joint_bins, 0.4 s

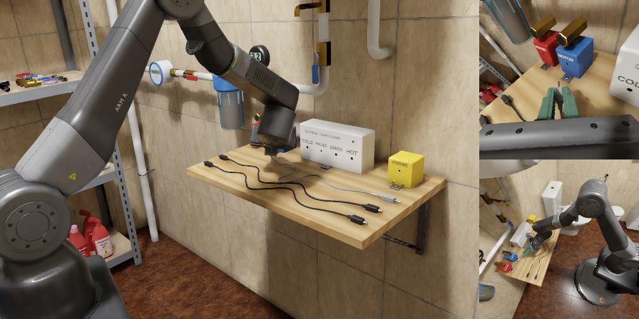R joints -11 52 73 82 43 80, 679 265 53, 40 77 -50, 82 -54 -17, 12. Torso joints 345. Base. Camera 102 -662 445, 43 83 -37, 87 -49 -8

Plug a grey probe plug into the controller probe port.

137 120 143 152 97 142 0 128 128 128 128
